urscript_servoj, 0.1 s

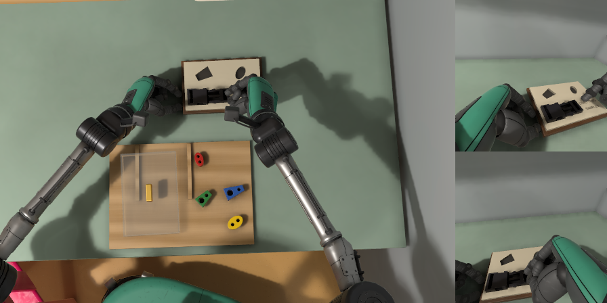R joints 66 18 -77 64 47 -31 73, 645 54 55, 4 61 -79, 100 -7 0, 0, tips 21 45 80, 17 48 124, 6 44 74, -10 40 66, -22 39 60. L joints 25 32 -28 86 38 -36 57, 607 163 17, 24 -65 -73, -94 -35 0, 5, tips 15 -32 124, 15 -61 126, 7 -44 74, -10 -40 66, -22 -39 60. Torso joints 281. Base. Camera 280 -56 1352, 19 6 -98, 30 -95 0
servoj([1.1450, 0.3056, -1.3497, 1.1201, 0.8290, -0.5458, 1.2661]) # right
rq_move(255) # right
set_thumb([0.021, 0.045, 0.080]) # right
set_index([0.017, 0.048, 0.124]) # right
set_middle([0.006, 0.044, 0.074]) # right
set_ring([-0.010, 0.040, 0.066]) # right
set_little([-0.022, 0.039, 0.060]) # right
servoj([0.4354, 0.5626, -0.4972, 1.4998, 0.6635, -0.6250, 0.9883]) # left
rq_move(241) # left
set_thumb([0.015, -0.032, 0.124]) # left
set_index([0.015, -0.061, 0.126]) # left
set_middle([0.007, -0.044, 0.074]) # left
set_ring([-0.010, -0.040, 0.066]) # left
set_little([-0.022, -0.039, 0.060]) # left
set_torso([0.281])
set_base([0.000, 0.000, 0.0000])

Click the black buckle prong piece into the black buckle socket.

servoj([1.1190, 0.2814, -1.3512, 1.0841, 0.8015, -0.5171, 1.2713]) # right
set_thumb([0.021, 0.044, 0.080]) # right
set_index([0.017, 0.048, 0.125]) # right
set_little([-0.022, 0.039, 0.061]) # right
servoj([0.4406, 0.5675, -0.5020, 1.4974, 0.6800, -0.6237, 0.9756]) # left
set_index([0.015, -0.061, 0.125]) # left
set_middle([0.007, -0.044, 0.075]) # left
set_little([-0.021, -0.039, 0.059]) # left
set_base([0.000, 0.000, -0.0001])
